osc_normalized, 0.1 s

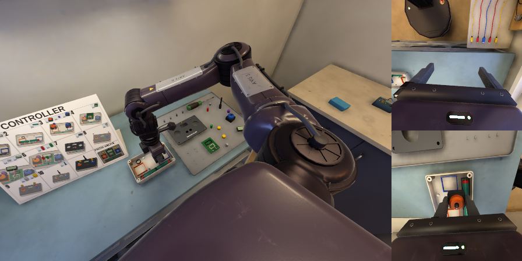R 451 -175 66, 0 0 -100, -98 18 0, 39. L 337 279 232, 0 0 -100, 24 97 0, 110. Base. Head -46 52. Camera 108 -54 650, 43 -45 -78, -72 -70 0

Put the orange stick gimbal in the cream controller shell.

[0.056, 0.141, -0.016, 0.000, 0.000, 0.000, 0.47, 0.001, 0.002, -0.001, 0.000, 0.000, 0.000, -1.00, 0.000, 0.000, 0.000, 0.000, 0.000]
